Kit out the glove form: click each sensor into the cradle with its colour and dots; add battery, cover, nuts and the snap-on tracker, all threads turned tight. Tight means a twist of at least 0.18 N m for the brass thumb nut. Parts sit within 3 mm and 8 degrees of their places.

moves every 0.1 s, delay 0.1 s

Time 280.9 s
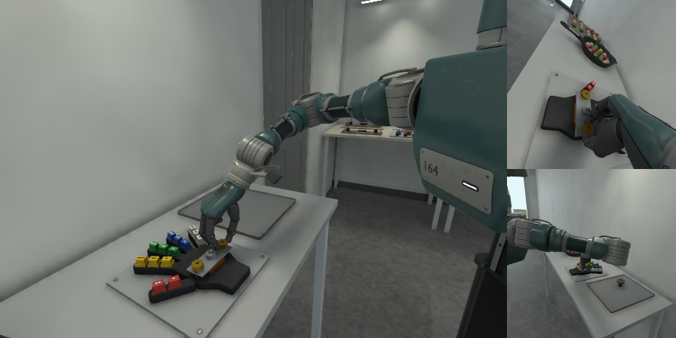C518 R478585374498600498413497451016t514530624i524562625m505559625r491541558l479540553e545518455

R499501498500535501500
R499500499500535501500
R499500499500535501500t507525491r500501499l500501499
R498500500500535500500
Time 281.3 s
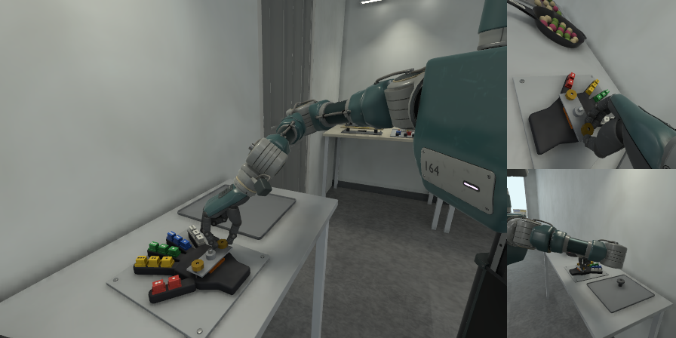C518 R478585374497600500400497499016t511529624i524561625m505559624r490541557l478541552e540524451

R499500501500536500500t510526491r500501499
R499500500501536501500e472509476
R499499499501526501500
R499499499501513501500t513526491r500501500
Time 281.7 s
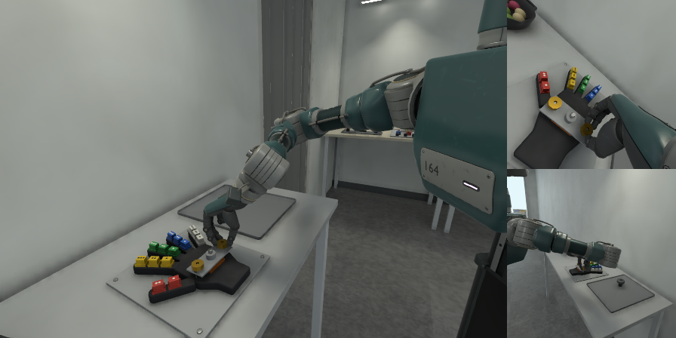C518 R478585375498600501409497542014t509530623i523560624m506558624r490542556l478542551e529530442

hold
Rt515525491
hold
R499499498500507501500t516525491
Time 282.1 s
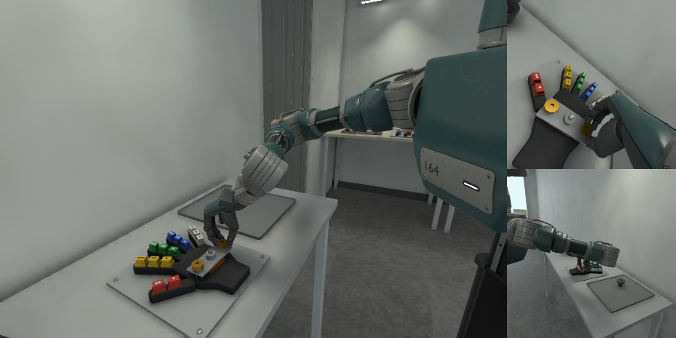C518 R478585375498600503414497552013t509530623i524560624m505556624r490543556l478542551e527531440

R499499499500518501500
R499499499500525501500
R499499499500527502500t516526490i498488496m500494497e485506482
R499499499500520502500
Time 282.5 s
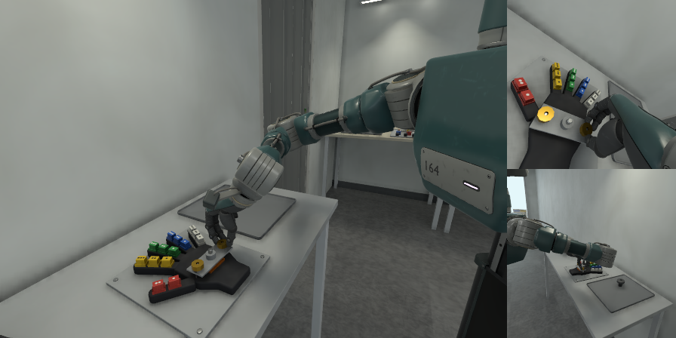C518 R478585375499600503430497571012t509531623i524560625m505555623r490543556l478542551e523534435

R498499499500510501500t518526490
hold
Rt519525490i497487495
Rt515524491m500496498
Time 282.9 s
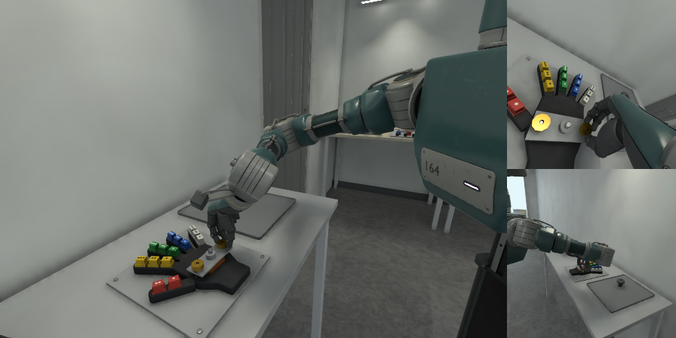C518 R478585375499600503439497580011t509531623i524561625m506554623r490543556l478542551e520535432

R497499497500497502500t508512497i499494498m500499500
R497499495500490502500t498500500i501500500m500502501e503493506
R498499495500488501500t499498500i500501500m500503501e504492508
R499498495499490501500t499498500i500501500m500503501e504494507
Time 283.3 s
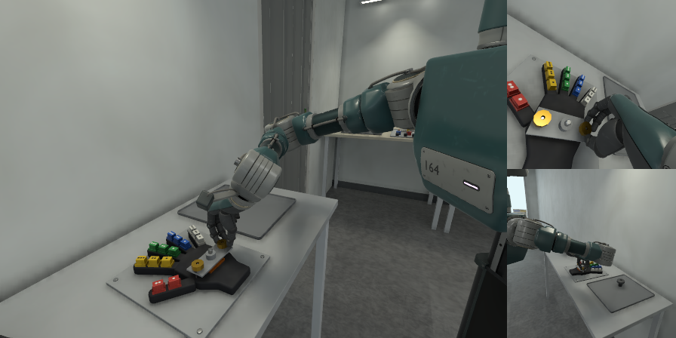C518 R479585375499600504433496574012t509531623i525563625m505553622r490543556l478542551e521533433

R499498496499494501500t500498500i500501500m500504501
R499497496t501497500i500502499m500505500
R499495496500493502500t503493501i499507500m501515502r500500503l500500502
R499494497500482502500t504494501m501517502r500499504l501498505
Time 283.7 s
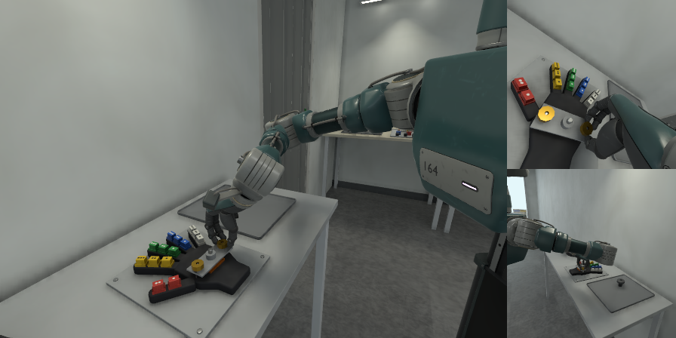C518 R478585375499600503427497568019t509528623i525565625m505558623r490543556l478542551e522532435

R500495498499470501500t504497501i499504501m501515502r500496505l500499503
R502498500499462500500t504502501m501504501r500498505l501498505
R502500500500462500500t502507500i500495500m500496500r500499506l500499505e530482529
R501503499500467501500i500494500m500495500
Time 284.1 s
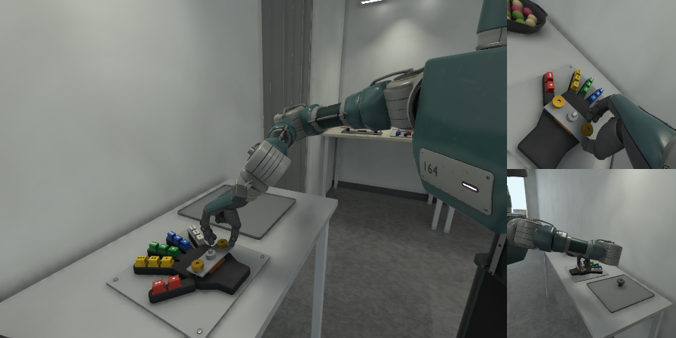C518 R478584374497600501404497529032t514524624i524570626m507573625r490540562l479540556e529527444

R500503498499478501500t500506500i500494500m500495500
R500501499499490501500t500499500i500494500m500495500
Ri500494500m500495500
Rm500495500
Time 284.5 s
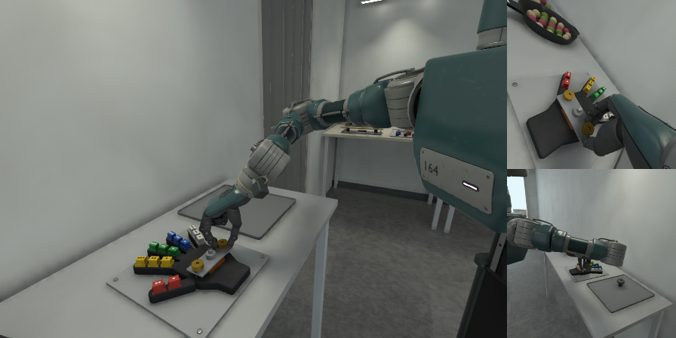C518 R478585374496600500400496502022t515528625i524563626m506566625r490540566l478539560e537523450

Ri500499499m500495500
Rm500495500
Ri500498499m500499500
R501500499500506500500t501511498i499491498m500496498r500500499l501500499
R500500499500516500500t502519495i498488497m499492496r500500497l501500497
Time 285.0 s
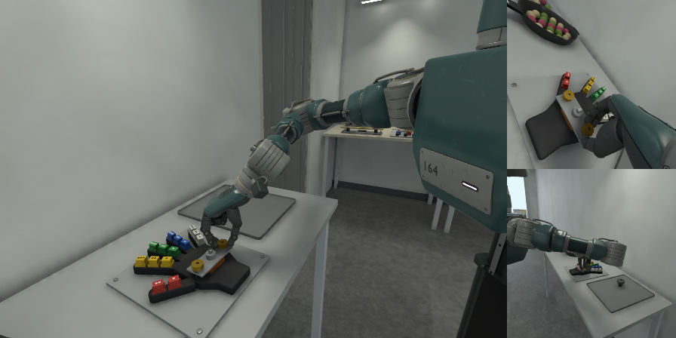C518 R478585374496600500400496502021t515526624i524562625m507562626r490540566l478539560e537523450

R500500500501522500500t502519494i498488496m499491495
R500500500501523500500t502520494m499490496r500500497
R499500501500524500500t504519494r500500497l501500498e482506484
R499500501500524500500t506522493i497489496l501500498
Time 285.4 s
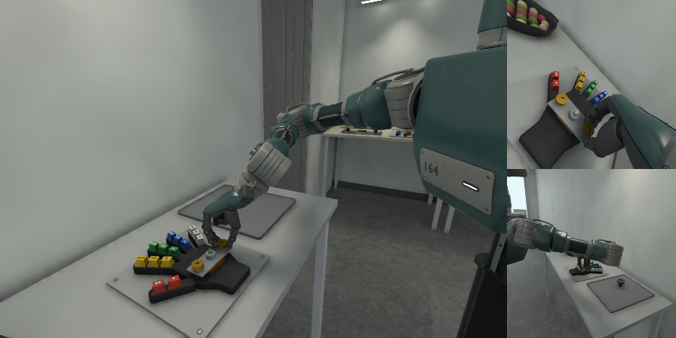C518 R478585374496600501404496529016t512529624i525559625m506561624r490540563l479539557e531527445

R499500502501518500500t508525492i496488496m500490496r500500497l500500498
Rt510527490i496487496m500489495r500500497l500500498
Rt512528490l500500498
Rt513528490m499488495r500501497l500501498
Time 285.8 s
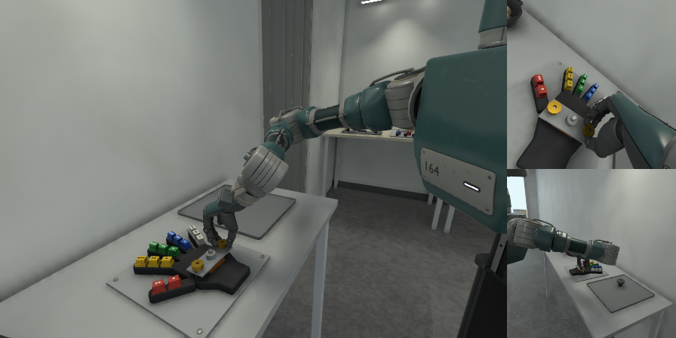C518 R477585374497600502414496551015t508529624i524557625m506560625r490540560l479540554e526529440

Rt514527490l500501498
R500500502500508500500
R501500503500518500500
R501500503501524500500t514528490i496487495r499501499l500501499
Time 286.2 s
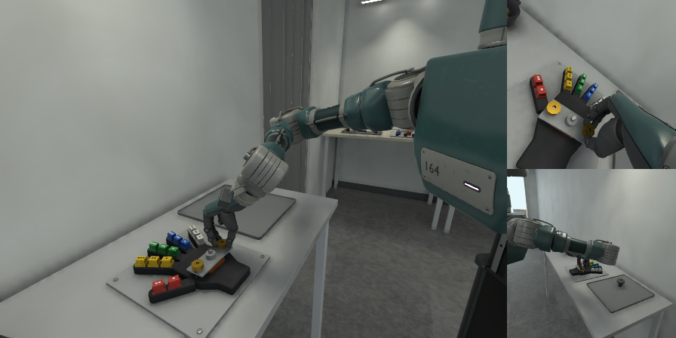C518 R477585374497600502416496555015t509529624i525557626m505560625r491541557l479541552e525530439

R501500503501526500500e486508482
R502500502501520500500t516528490i496486494m500489495e488502486
R500500500501510500500
Rt516528489m500493496r500501499
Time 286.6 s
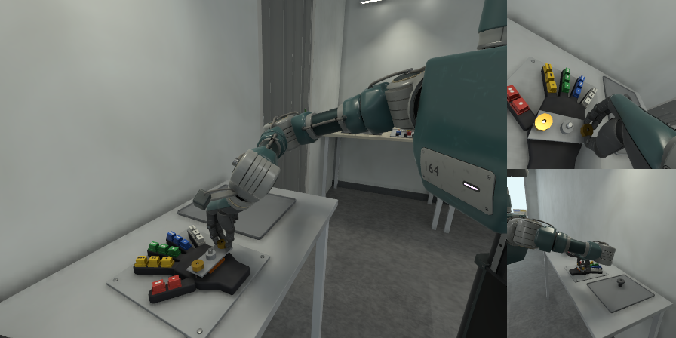C518 R478585375497600503438496578014t510529624i524558626m505557624r490542556l478542551e520533432

R499499500500501500500
Rt515527490m500494497
R500500499500496500500t508513497i498492497m500497499
R500500497500490500500t499500500i500499500m500500501r500499500
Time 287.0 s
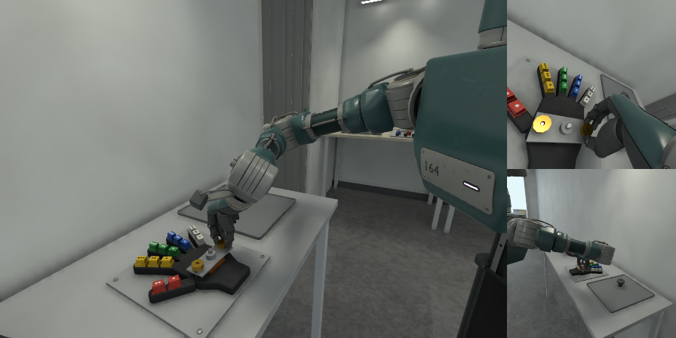C518 R478585375498600503440496580014t511529624i524559626m505557623r490543556l478542551e520533432

R501499497500488500500t499498500i500501500m500501500
R501499497500490500500t500498500m500502500
R501499497500493500500t500498500i499501500m500502500
R501498497t500497500i499502500m500503500
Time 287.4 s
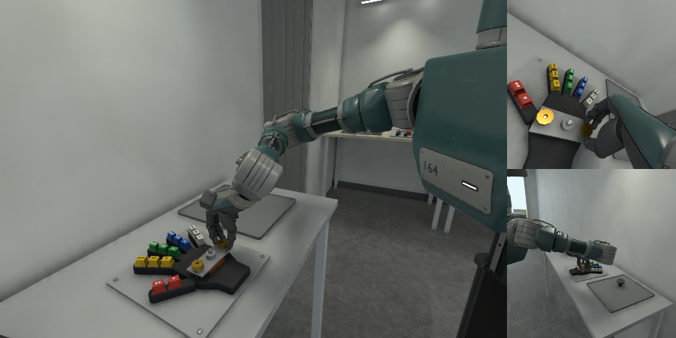C518 R478585375498600503429496571018t510527624i525561626m505559624r490542556l478542551e521531434

R501494501t502493500i500511499m500510500r500498502l500499501
R501489506t504496500i499512498m501512500r500499506l501498505e504490508
R500489522t504499501i500508499m501509501r500499505l500499504e514485519
R497493540500501501500i500501500m501502501l500499503
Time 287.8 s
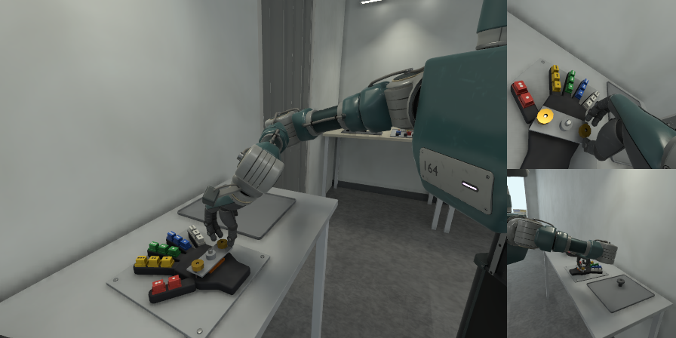C518 R478583375498600503427496568029t511523624i524567626m505565624r490540557l478541552e522529436

R497497554t502496500i500503500m500505500r500501504l500500502
R496498560500501500500t501490500i500509500m500510500r500500504
R496499561500501500500t501486500i500513500m500514500r500500504
R496499561500502500500l500500502
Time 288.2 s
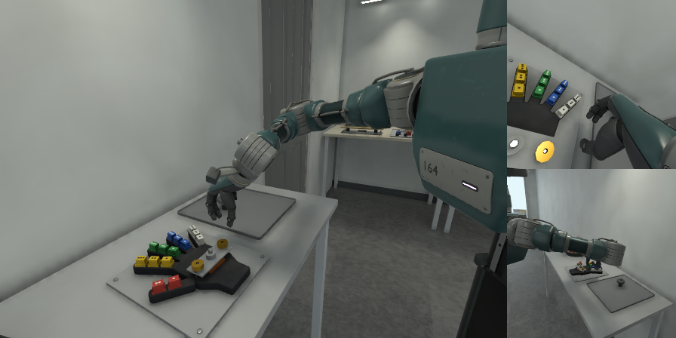C518 R476581397498600503428496569042t515519625i524575625m506575625r490540564l478540556e537523450

R495499562e541483521
R495499562r500500501e537483516
R496499559500501501500l501500501
R497500556500502501500
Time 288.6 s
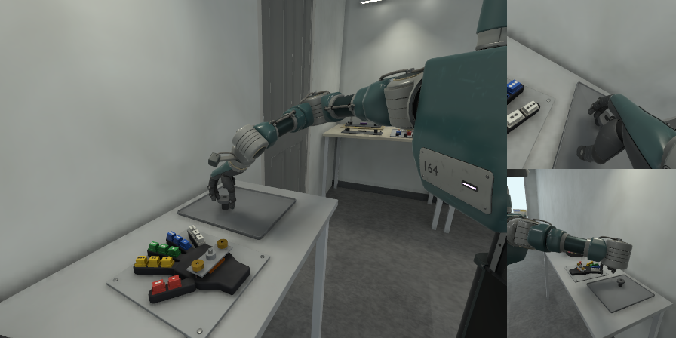C518 R473581421498600503429497571061t515509625i524585625m506585625r490540566l478540558e554517459

R498503544
R498507529l500499501
R499506514
R500502504
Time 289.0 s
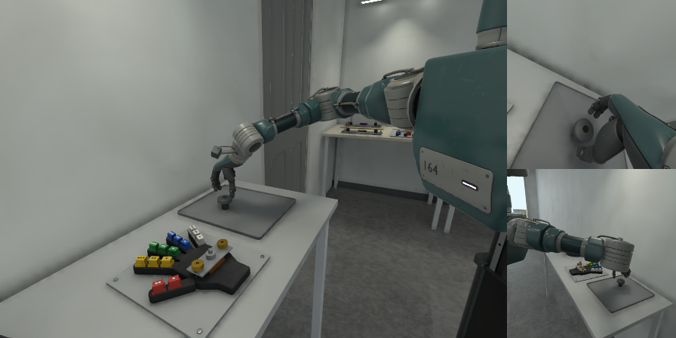C518 R472583444498600502430497572062t515508625i524585625m506585625r490540566l479539559e563514462

hold
R501499499
hold
R501506499
R501516499t500499500i500499500m500499500
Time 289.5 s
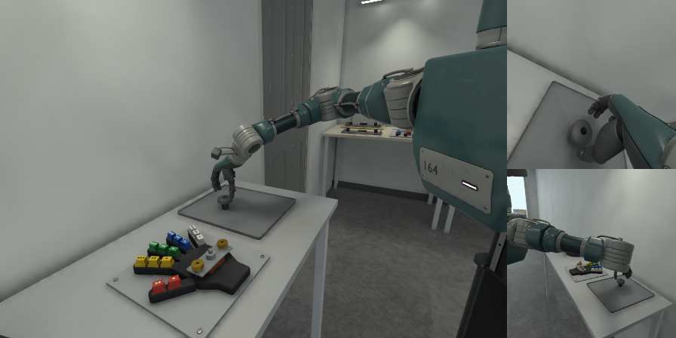C518 R471584445497600503431496572062t515508625i524585625m506585625r490540566l479539560e563514462

R501517499t500504500i500495500m500495500
R501510499
R501503498i500495500m500495500
Rt500503500i500495500m500495500
